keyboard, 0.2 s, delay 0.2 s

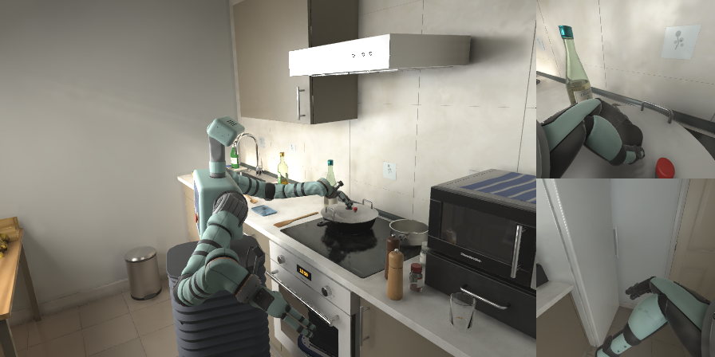R 40 511 703, 64 70 33, 45 1 -89, 81, tips 13 -10 103, 18 88 104, 3 90 105. L 378 617 1744, 70 70 -12, -17 0 -99, 29, tips 13 -14 105, 18 -57 105, 3 -55 105. Base. Camera 741, -1 26 97, 100 5 0

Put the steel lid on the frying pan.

L> f2 s1 x14 thumb -1 18 4 index 1 -13 4 middle -1 -5 2
